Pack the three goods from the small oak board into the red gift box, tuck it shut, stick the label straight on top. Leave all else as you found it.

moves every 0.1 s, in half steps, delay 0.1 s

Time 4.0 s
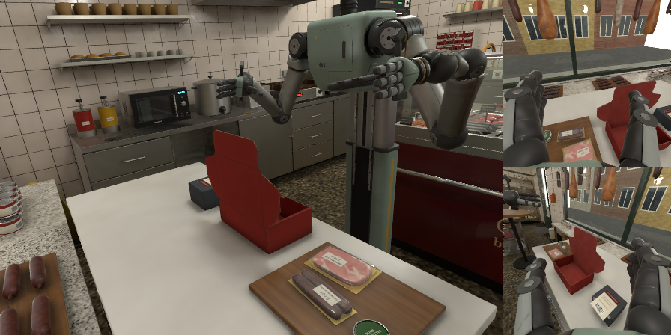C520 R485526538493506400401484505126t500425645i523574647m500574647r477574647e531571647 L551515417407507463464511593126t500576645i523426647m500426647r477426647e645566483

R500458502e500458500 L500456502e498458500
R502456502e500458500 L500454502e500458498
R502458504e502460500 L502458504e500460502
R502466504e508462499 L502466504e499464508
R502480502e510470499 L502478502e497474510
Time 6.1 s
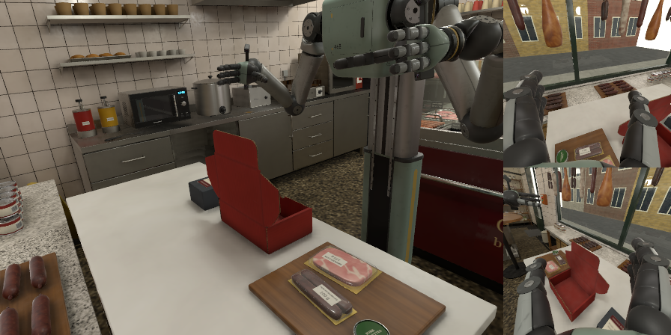C520 R490513511485507401402484514126t500425645i523574647m500574647r477574647e546556616 L546502384404507471472511595126t500576645i523426647m500426647r477426647e644551445

B512538487
B509526491
B504512496
hold
hold
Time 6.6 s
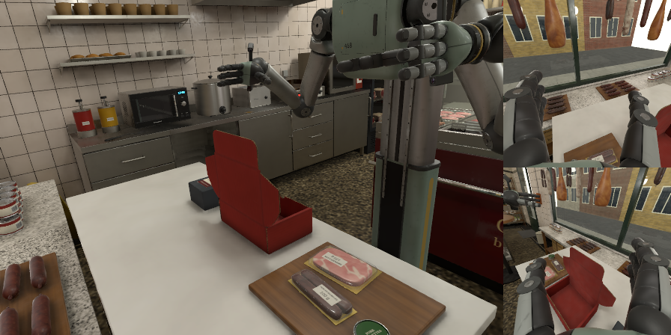C520 R491513497481507402403484518126t500425645i523574647m500574647r477574647e552556601 L542503368403507475476511596126t500576645i523426647m500426647r477426647e643551425

hold
hold
hold
hold
hold
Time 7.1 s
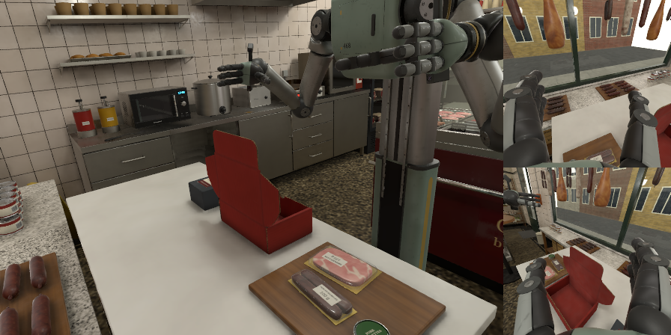C520 R491513499481506402403484518126t500425645i523574647m500574647r477574647e551556600 L542502370403507475476511596126t500576645i523426647m500426647r477426647e643551426

hold
hold
hold
hold
hold
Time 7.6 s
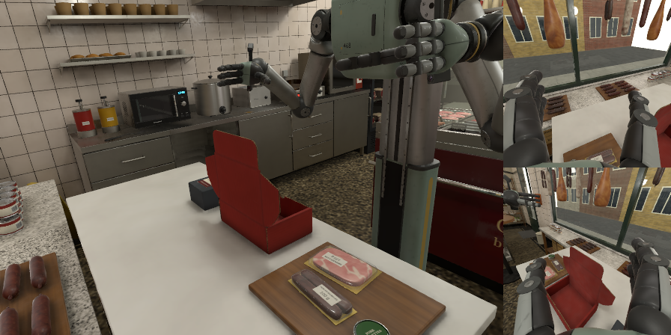C520 R492513499481506402403484518126t500425645i523574647m500574647r477574647e551556600 L542502370403507475476511596126t500576645i523426647m500426647r477426647e643551425

hold
hold
L502500506498500498500
L505518514483500489500t500496500i500504500m500504500r500504500
L507536524467502478500t500493500i500508500m500508500r500508500
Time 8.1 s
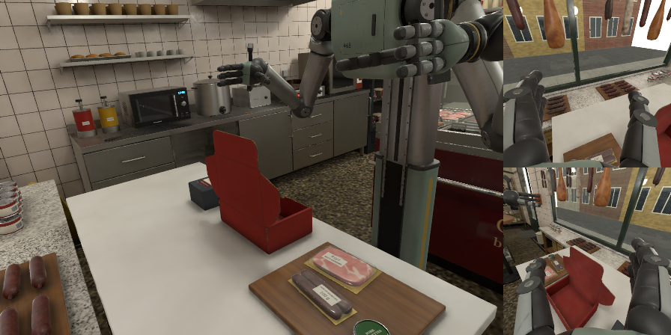C520 R491513498481506402403484518126t500425645i523574647m500574647r477574647e551556600 L542502370403507475476512596126t500576645i523426647m500426647r477426647e643551426

L510548529446506467500t500492500i500505500m500505500r500505500
L510554533429510460500t500496500i500504500m500504500r500504500
L510558535423516457500t500498500i500504500m500504500r500504500
L510562537423518455500t500498500
L510562535425520455500t500499500i500499500m500499500r500499500
